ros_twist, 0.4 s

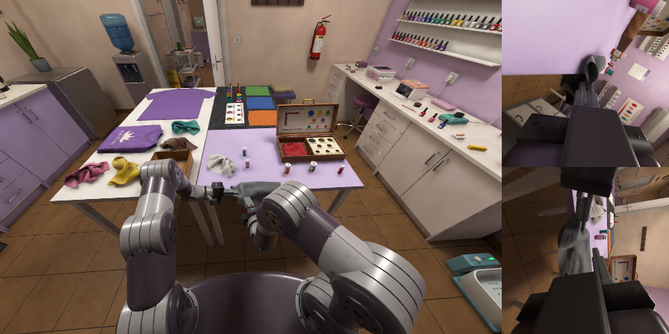R 435 -17 867, 91 20 -36, 35 8 93, 27. L 522 41 824, 22 -90 -39, 33 -31 89, 3. Base. Camera 23 -4 1506, 70 -4 -71, -6 -100 0

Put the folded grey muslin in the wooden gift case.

right_twist: {linear: {x: -0.035, y: -0.094, z: 0.027}, angular: {x: -0.05, y: 0.30, z: -0.10}}
right_gripper: {position: 0.034}
left_twist: {linear: {x: 0.013, y: -0.015, z: 0.020}, angular: {x: 0.18, y: -0.03, z: -0.03}}
left_gripper: {position: 0.005}
cmd_vel: {linear: {x: 0.000, y: 0.000}, angular: {z: 0.000}}
